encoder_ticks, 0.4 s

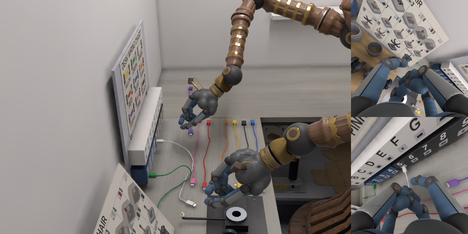R joints 25 108 -120 115 36 -51 -79, 768 16 117, 70 23 -68, -63 -25 -74, 0, tips 0 23 140, 17 0 179, 0 -24 104, -18 0 179. L joints 106 117 -106 128 50 -20 -116, 598 602 242, 77 6 -63, 63 5 78, 0, tips 0 -22 141, 20 0 178, 0 25 104, -20 0 178. Torso joints 188. Base. Camera 508 1443 962, 17 -85 -49, -98 -17 -6
2330,3279,688,3354,2458,1472,1147,0,0,23,140,17,0,179,0,-24,104,-18,0,179,3250,3382,841,3508,2622,1825,731,0,0,-22,141,20,0,178,0,25,104,-20,0,178,188,0,0,2048

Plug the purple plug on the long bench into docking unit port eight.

2448,3288,673,3351,2418,1727,970,0,0,35,121,17,0,179,0,-26,112,-18,1,178,3250,3383,840,3507,2623,1826,730,0,0,-34,122,20,0,178,0,26,113,-19,0,178,188,0,0,2048
